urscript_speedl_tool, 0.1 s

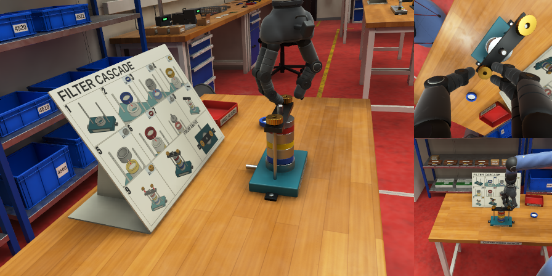R 154 241 743, 0 100 1, -97 1 -24, 33, tips 0 -29 176, 15 27 178, -15 28 179. Base. Camera 1254, -4 41 91, 100 9 0

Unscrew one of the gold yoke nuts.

speedl(in_tool([-0.001, 0.001, 0.004, 0.00, 0.00, -0.04]), a=5)
rq_move(209)
set_thumb([0.000, 0.036, 0.002])
set_index([0.000, -0.041, 0.001])
set_middle([0.000, -0.061, -0.009])
set_base([0.000, 0.000, 0.00])
